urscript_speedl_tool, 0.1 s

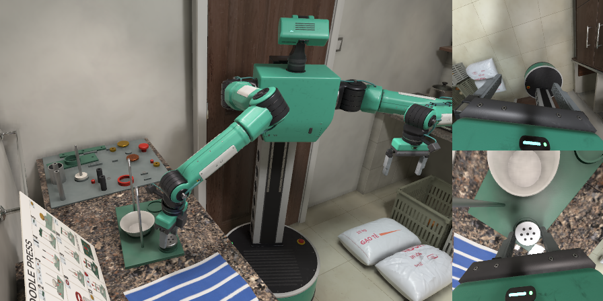R -154 766 833, -15 99 8, 40 -1 92, 54. L 641 626 1045, 0 100 0, -100 0 -7, 110. Base. Camera 814, 2 47 88, 100 -3 0

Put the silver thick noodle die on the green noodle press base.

speedl(in_tool([0.001, -0.004, 0.023, 0.02, -0.07, 0.00]), a=5) # right
rq_move(152) # right
speedl(in_tool([0.000, 0.000, 0.000, 0.00, 0.00, 0.00]), a=5) # left
rq_move(0) # left
set_base([0.000, 0.000, 0.00])
